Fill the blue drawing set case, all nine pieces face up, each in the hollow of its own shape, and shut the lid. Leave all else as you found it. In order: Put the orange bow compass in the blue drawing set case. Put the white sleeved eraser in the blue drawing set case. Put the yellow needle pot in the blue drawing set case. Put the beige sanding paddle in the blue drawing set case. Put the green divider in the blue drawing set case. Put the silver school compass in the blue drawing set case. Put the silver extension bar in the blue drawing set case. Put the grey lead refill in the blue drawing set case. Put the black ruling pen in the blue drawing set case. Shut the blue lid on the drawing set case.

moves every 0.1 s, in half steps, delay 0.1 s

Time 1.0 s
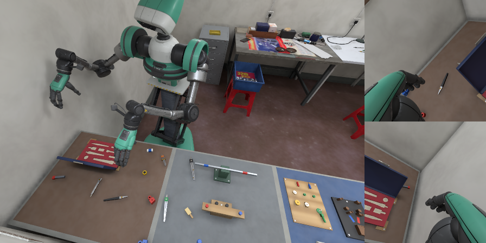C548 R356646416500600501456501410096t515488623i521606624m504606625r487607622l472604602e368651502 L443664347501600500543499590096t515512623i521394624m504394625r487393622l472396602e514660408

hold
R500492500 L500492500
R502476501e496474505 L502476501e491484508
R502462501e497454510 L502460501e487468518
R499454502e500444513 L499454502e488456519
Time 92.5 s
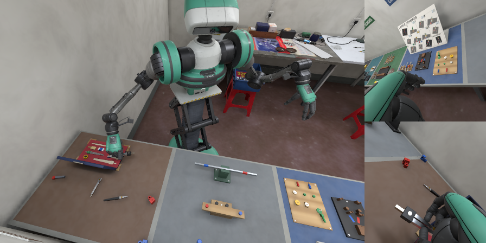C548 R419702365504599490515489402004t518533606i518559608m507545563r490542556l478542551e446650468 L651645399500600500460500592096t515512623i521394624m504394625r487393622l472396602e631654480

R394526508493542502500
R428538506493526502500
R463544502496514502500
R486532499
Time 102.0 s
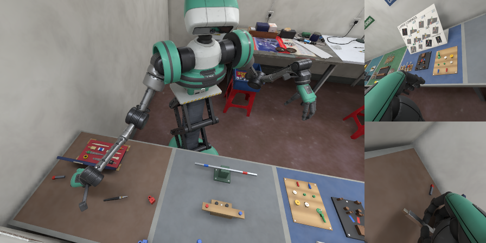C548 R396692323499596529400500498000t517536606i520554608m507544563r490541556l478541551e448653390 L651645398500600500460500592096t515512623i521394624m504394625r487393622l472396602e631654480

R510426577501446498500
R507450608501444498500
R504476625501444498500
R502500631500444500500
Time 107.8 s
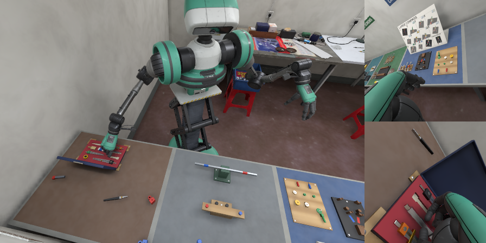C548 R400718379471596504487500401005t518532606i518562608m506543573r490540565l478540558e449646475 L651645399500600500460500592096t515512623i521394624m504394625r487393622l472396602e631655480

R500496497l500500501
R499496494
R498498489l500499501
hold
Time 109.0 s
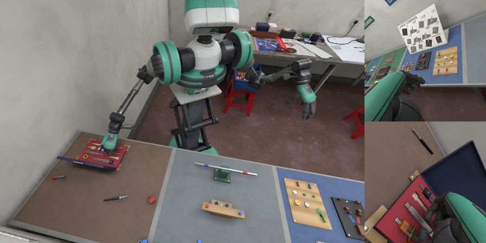C548 R401717380471596504487500401006t518532606i518562608m506543574r490540566l479539560e449645476 L651645399500600500460500592096t515512623i521394624m504394625r487393622l472396602e631655480

hold
hold
hold
R500492500
R501482498
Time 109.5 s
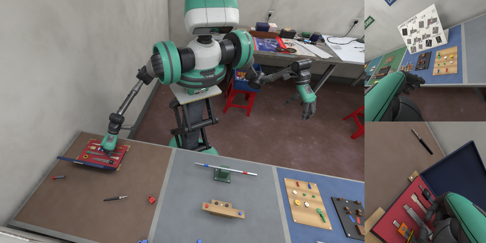C548 R400717379471596504487500401006t518532606i518562608m506543574r490540566l479539560e448645475 L651645399500600500460500592096t515512623i521394624m504394625r487393622l472396602e631655480

R499468494
R497460488
R496460469
R493464452
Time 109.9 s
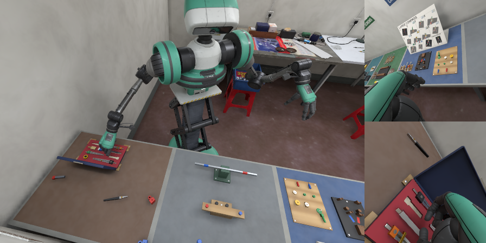C548 R400711378471596504487500401006t518532606i518562608m506543574r490540566l479539560e447644476 L651645399500600500460500592096t515512623i521394624m504394625r487393622l472396602e631655480

R493472450
R495482464
R496490482
R499494494
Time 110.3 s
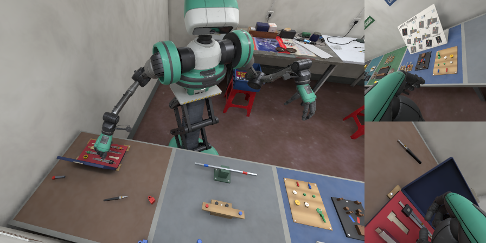C548 R399705369471596504487500401006t518532606i518562608m506543574r490540566l479539560e442646470 L651645398500600500460500592096t515512623i521394624m504394625r487393622l472396602e631655480

hold
hold
R500508513498502489500t500497500i500503499
R502514527497506478500t499496500i499504499
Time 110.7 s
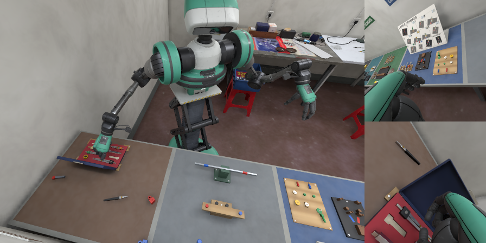C548 R399704368471596504487500401006t518532606i518562608m506543574r490540566l479539560e442646469 L651645399500600500460500592096t515512623i521394624m504394625r487393622l472396602e631655480

R503520540493508470500i499503500
R502524547492508467500
R503528542494508468500
R502528531495506476500
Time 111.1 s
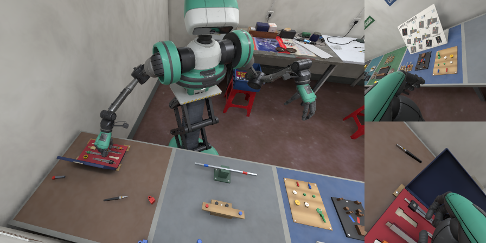C548 R400709376491600501482500402011t517528606i517566608m506544574r490540566l479539560e442642473 L651645399500600500460500592096t515512623i521394624m504394625r487393622l472396602e631655480

R501518516498502486500
R501506506
hold
hold
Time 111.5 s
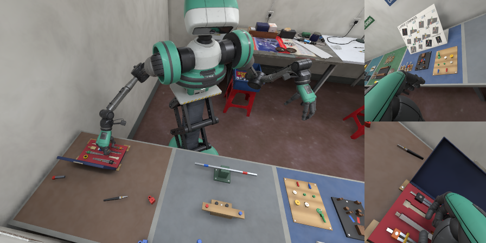C548 R401713380503600499480500402011t517528606i517566608m506544574r490540566l479539560e442641474 L651645399500600500460500592096t515512623i521394624m504394625r487393622l472396602e631655480

R500504500t500503500i500497500
R498510499t500502499i500497499l500500499
R500512497t501507498i501493497m500500498r500500498l500500498
R500510500t501500500i500499499m500500501r499500500l500501500
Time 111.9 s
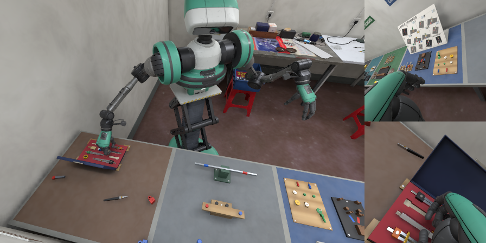C548 R401714380503600499480500402008t517530606i518563608m506544574r490540566l479539559e442641474 L651645399500600500460500592096t515512623i521394624m504394625r487393622l472396602e631655480

R500510500t501504499i501495498m500500499r500500499l500501499
R500512500t500498502i500502502m500500501r500500501l500500501
R500512500t500499501
R500510500
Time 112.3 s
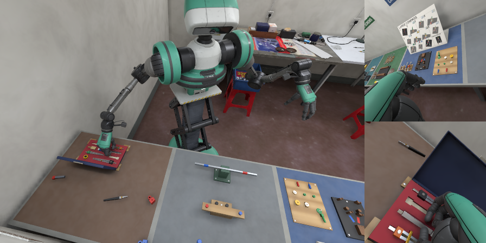C548 R401717380503600499480500402004t518532606i518561607m506543574r490540565l479539559e442642473 L651645399500600500460500592096t515512623i521394624m504394625r487393622l472396602e631655480

R500506500
hold
hold
R500500503
R501500506
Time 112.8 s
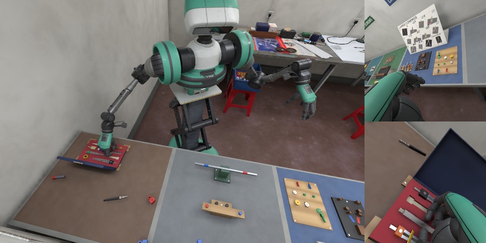C548 R401718380503600499480500402007t518531606i518563608m506543574r490540566l479539560e442642473 L651645399500600500460500592096t515512623i521394624m504394625r487393622l472396602e631655480

R501500506
R501500506
R502498504
R502496504t499499500
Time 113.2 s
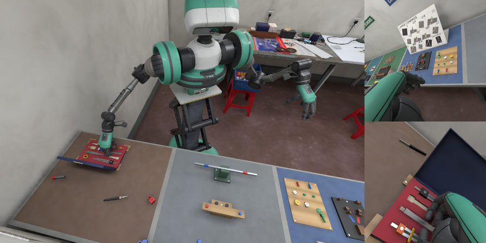C548 R401718381503600499480500402007t518531606i518563608m506543574r490540566l479539560e443642474 L651645399500600500460500592096t515512623i521394624m504394625r487393622l472396602e631655480

R501496506i499500499
R501496506
R501496506
R502498504
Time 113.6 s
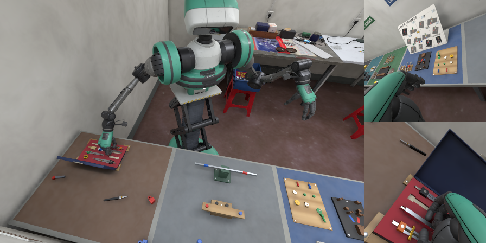C548 R401717382503600499480500402007t517531606i518563607m506543574r490540566l479539560e443642475 L651645399500600500460500592096t515512623i521394624m504394625r487393622l472396602e631655480

R502498504
R502498504
R499500504
R499500504
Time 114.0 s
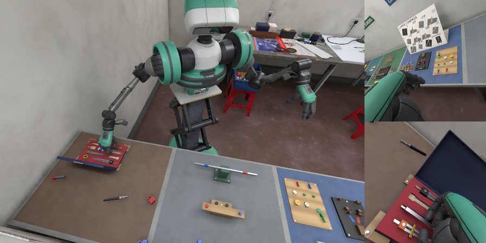C548 R402717383503600499480500402008t517531606i518563607m506543574r490540566l479539560e443641475 L651645399500600500460500592096t515512623i521394624m504394625r487393622l472396602e631655480

hold
hold
hold
R501500496500504500500
R502500491500508500500
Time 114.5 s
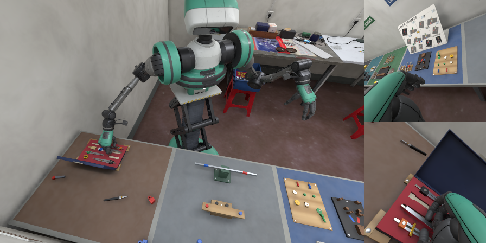C548 R402717383503600499480500402008t517531606i518563607m506543574r490540566l479539560e444641476 L651645399500600500460500592096t515512623i521394624m504394625r487393622l472396602e631655480

R503502492500508500500
R502502494
R502502497500502500500
R501500498
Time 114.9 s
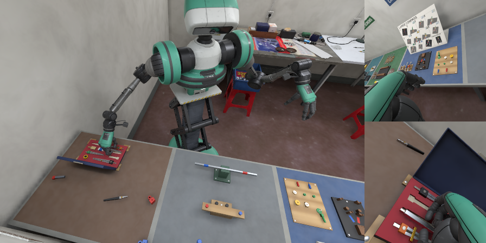C548 R402717382502600499475500403008t517531606i518563607m506543574r490540566l479539560e445642475 L651645399500600500460500592096t515512623i521394624m504394625r487393622l472396602e631655480

hold
Rt500502500i500498500
Rt500505500i500496500
hold
Ri500495500
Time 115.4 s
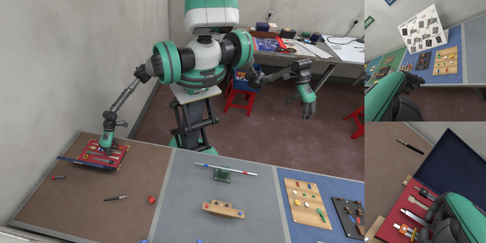C548 R402717382503600499475500403004t517533606i518561608m506543574r490540566l479539560e445643475 L651645399500600500460500592096t515512623i521394624m504394625r487393622l472396602e631655480

Ri500495500
Rt500501500
Rt501502500i501495500
Ri501495500
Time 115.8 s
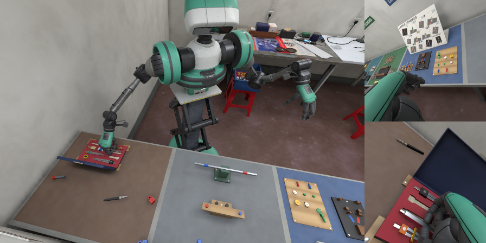C548 R402717381503600499475500403000t517536606i519556608m506543574r490540566l479539560e445643475 L651645399500600500460500592096t515512623i521394624m504394625r487393622l472396602e631655480

Rt500500499i500498499
Rt501504497i501495496m500500498r500501498l500500498
Rt501509494i502492494m500500497r500500497l501500497
Rt501510494m500500497
Rt501511494i501490494m500500497r500500497l501501497
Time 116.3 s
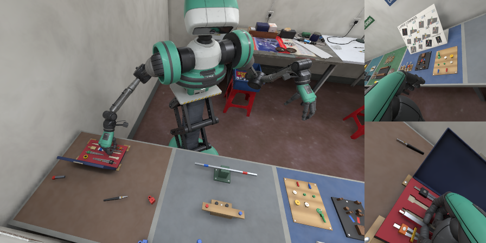C548 R402717382503600499475500403000t518536606i520555608m506543572r490540564l479539557e445643475 L651645399500600500460500592096t515512623i521394624m504394625r487393622l472396602e631655480

Rt501511495m500500497r500500497
Rm500500497l500500498
Rm500500497r500500497l500500498
hold
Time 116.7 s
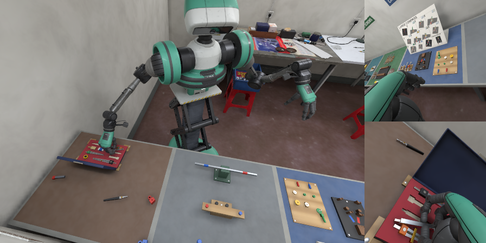C548 R402717381503600499475500403000t517536606i526554608m506543568r490540561l479540555e445643475 L652645399500600500460500592096t515512623i521394624m504394625r487393622l472396602e631655480

Rm500500497r500501497l500501498
hold
Rt503511494i495490493m500500497l500501498
Rt504511494m500501498r499501499
hold
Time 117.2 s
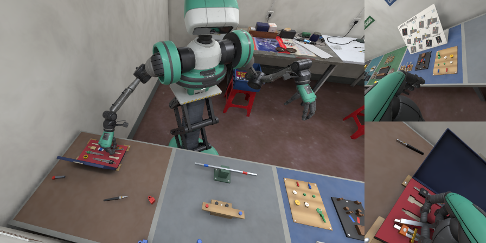C548 R402717381503600499475500403000t516537606i525554608m506544565r490541557l479541552e445643475 L652645399500600500460500592096t515512623i521394624m504394625r487393622l472396602e631655480

Rt505509495i498491494m500501499r500501499l500501499
Rt503507497i498492496r500501499
Rt502506497i498494496
Ri499495497r500501499
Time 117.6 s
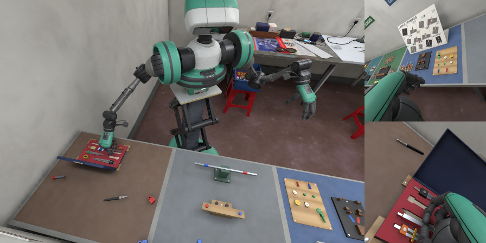C548 R402717382503600499475500403000t518536606i520555608m506545563r490542556l478542551e445642475 L652645399500600500460500592096t515512623i521394624m504394625r487393622l472396602e631655480

Rt502505498
Ri501496498
hold
Rt502504498
R500498500
R498494499t501504499r499500501l500500501
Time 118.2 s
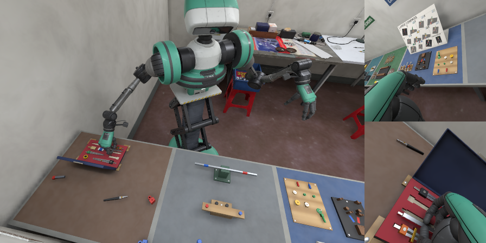C548 R402717382503600499475500403000t518536606i519555608m506545563r490543556l478542551e445642475 L651645399500600500460500592096t515512623i521394624m504394625r487393622l472396602e631655480

R494490491m500500501
R492492487r500500501
R492496487t500504498
R494498488i500497498
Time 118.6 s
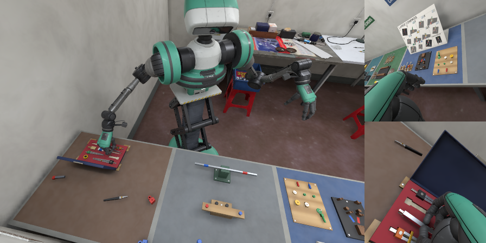C548 R401715380503600499475500403000t519536607i519554608m506545564r490543557l478542552e444642474 L651645399500600500460500592096t515512623i521394624m504394625r487393622l472396602e631655480

hold
hold
hold
R499502502500494500500
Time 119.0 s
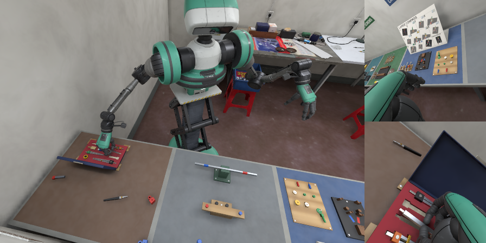C548 R400715379503600499475500403000t519536607i519554608m506545564r490543557l478542552e443643473 L651645399500600500460500592096t515512623i521394624m504394625r487393622l472396602e631655480

R497504500500488500500
R498504499500486500500
R500504497500488500500
hold
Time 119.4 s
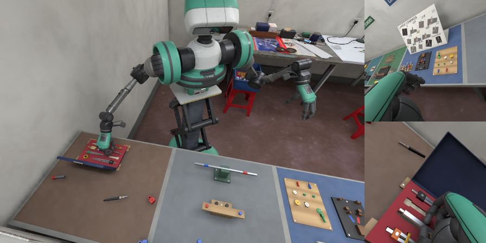C548 R400716379503600500483500402000t519536607i519554608m506545564r490543557l478542552e441642472 L651645399500600500460500592096t515512623i521394624m504394625r487393622l472396602e631655480

R500500500
hold
hold
R500498500500496500500
R502498501500492500500
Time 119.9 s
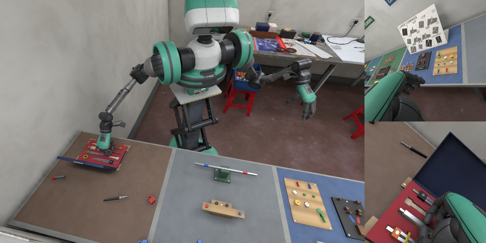C548 R400716379503600500485500401000t519536607i519554608m506545564r490543557l478542552e440641472 L651645399500600500460500592096t515512623i521394624m504394625r487393622l472396602e631655480

hold
R500500500t499504497
hold
hold
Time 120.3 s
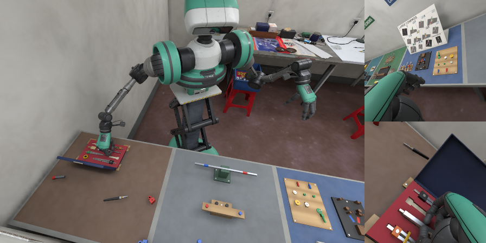C548 R400716379503600500488500401000t519536607i519555608m506545564r490543557l478542552e439641472 L651645399500600500460500592096t515512623i521394624m504394625r487393622l472396602e631655480

hold
hold
R500502500
R500504500
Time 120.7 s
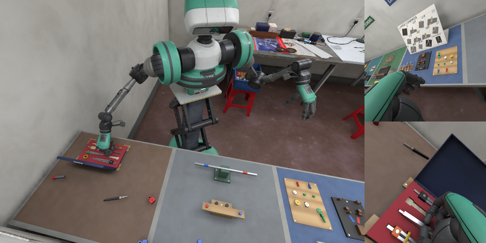C548 R400716379503600500488500401000t519536606i519555608m506545564r490543557l478542552e439641472 L651645399500600500460500592096t515512623i521394624m504394625r487393622l472396602e631655480

R500506500
hold
R500504500
hold
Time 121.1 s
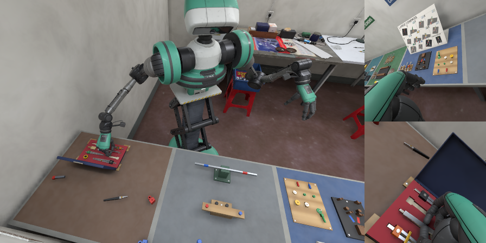C548 R400717379503600500488500401000t518535606i519554607m506545564r490543557l478542552e439641472 L652645399500600500460500592096t515512623i521394624m504394625r487393622l472396602e631655480

R501502498
hold
R501502498500502500500
R501502498500504500500
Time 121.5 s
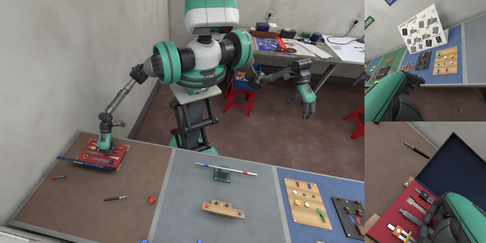C548 R400717379503600500488500401000t518535606i519554607m506545564r490543557l478542552e439641472 L651645399500600500460500592096t515512623i521394624m504394625r487393622l472396602e631655480

R501500498500506500500
hold
hold
R500502500
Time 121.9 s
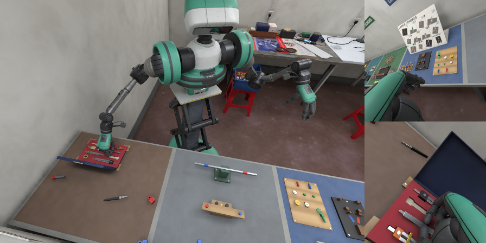C548 R401717378503600500485500401000t518535606i519554607m506545564r490543557l478542552e440642472 L651645399500600500460500592096t515512623i521394624m504394625r487393622l472396602e631655480

hold
hold
R500500497
hold
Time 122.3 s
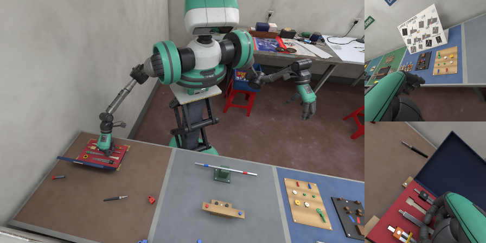C548 R401717378503600500485500401000t518535606i519554607m506545564r490543557l478542552e440642472 L651645399500600500460500592096t515512623i521394624m504394625r487393622l472396602e631655480

R501500498
R503502500
R503502502
R500500503t499505497i500498500
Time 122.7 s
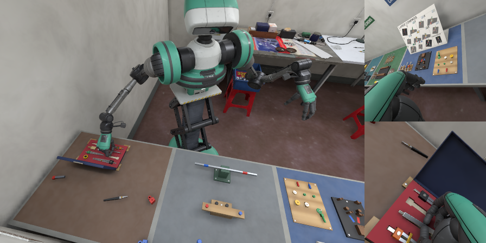C548 R401717378503600500485500401000t518535606i519554607m506545564r490543557l478542552e440642472 L651645399500600500460500592096t515512623i521394624m504394625r487393622l472396602e631655480

R498500503
R497500500
hold
R500502497
